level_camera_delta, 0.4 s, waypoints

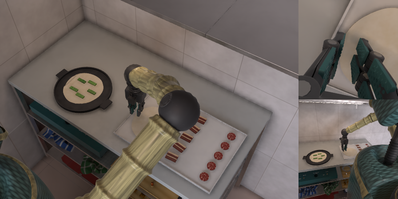R -73 1273 955, -1 100 0, 92 1 -39, 22. Camera 1340, -1 78 62, 100 1 0

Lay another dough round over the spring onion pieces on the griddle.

R509508494499519499500
